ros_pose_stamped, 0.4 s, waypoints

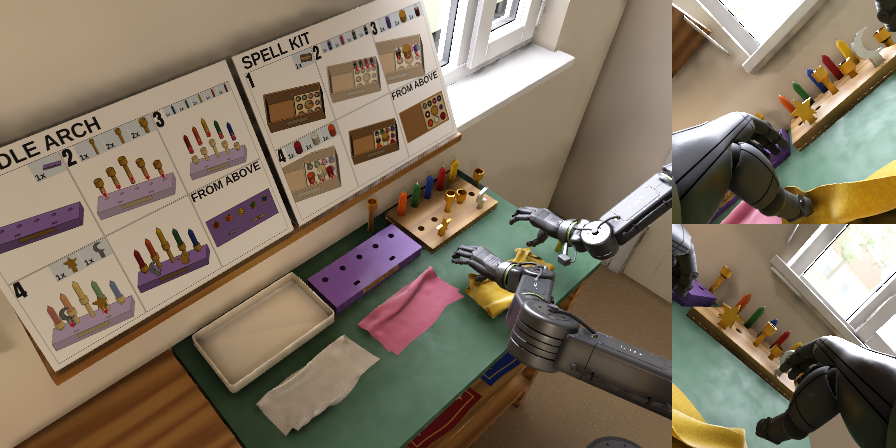R 623 -79 68, 50 0 -87, 87 0 50, 56, tips 13 6 105, 18 75 106, 3 74 105, -11 75 102, -24 77 91. L 647 92 45, 50 0 -87, -87 0 -50, 58, tips 12 -4 105, 18 -74 105, 3 -75 105, -11 -75 102, -23 -75 92. Base. Camera 203 905 1091, 53 -45 -72, -65 -76 0
right_pose: {position: {x: 0.6233, y: -0.0791, z: 0.0680}, orientation: {x: 0.684, y: 0.682, z: 0.182, w: 0.184}}
right_gripper: {position: 0.0559}
right_thumb: {thumb_x: 0.0126, thumb_y: 0.0060, thumb_z: 0.1047}
right_index: {index_x: 0.0177, index_y: 0.0746, index_z: 0.1057}
right_middle: {middle_x: 0.0033, middle_y: 0.0744, middle_z: 0.1054}
right_ring: {ring_x: -0.0105, ring_y: 0.0749, ring_z: 0.1024}
right_little: {little_x: -0.0237, little_y: 0.0768, little_z: 0.0911}
left_pose: {position: {x: 0.6472, y: 0.0916, z: 0.0449}, orientation: {x: -0.682, y: 0.684, z: -0.183, w: 0.182}}
left_gripper: {position: 0.0578}
left_thumb: {thumb_x: 0.0123, thumb_y: -0.0040, thumb_z: 0.1047}
left_index: {index_x: 0.0175, index_y: -0.0744, index_z: 0.1053}
left_middle: {middle_x: 0.0031, middle_y: -0.0746, middle_z: 0.1052}
left_ring: {ring_x: -0.0108, ring_y: -0.0748, ring_z: 0.1022}
left_little: {little_x: -0.0230, little_y: -0.0749, little_z: 0.0917}
base: {forward: 0.0000, left: 0.0000, turn_left: 0.000}

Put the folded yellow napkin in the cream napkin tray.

right_pose: {position: {x: 0.6127, y: -0.0845, z: 0.0764}, orientation: {x: 0.668, y: 0.698, z: 0.186, w: 0.179}}
right_gripper: {position: 0.0582}
right_thumb: {thumb_x: 0.0126, thumb_y: 0.0040, thumb_z: 0.1047}
right_index: {index_x: 0.0177, index_y: 0.0746, index_z: 0.1047}
right_middle: {middle_x: 0.0033, middle_y: 0.0754, middle_z: 0.1054}
right_ring: {ring_x: -0.0105, ring_y: 0.0752, ring_z: 0.1024}
right_little: {little_x: -0.0236, little_y: 0.0761, little_z: 0.0912}
left_pose: {position: {x: 0.6559, y: 0.0895, z: 0.0308}, orientation: {x: -0.682, y: 0.684, z: -0.184, w: 0.183}}
left_gripper: {position: 0.0580}
left_thumb: {thumb_x: 0.0124, thumb_y: -0.0040, thumb_z: 0.1046}
left_index: {index_x: 0.0175, index_y: -0.0746, index_z: 0.1053}
left_middle: {middle_x: 0.0031, middle_y: -0.0747, middle_z: 0.1053}
left_ring: {ring_x: -0.0107, ring_y: -0.0745, ring_z: 0.1022}
left_little: {little_x: -0.0232, little_y: -0.0764, little_z: 0.0917}
base: {forward: 0.0002, left: 0.0000, turn_left: 0.000}
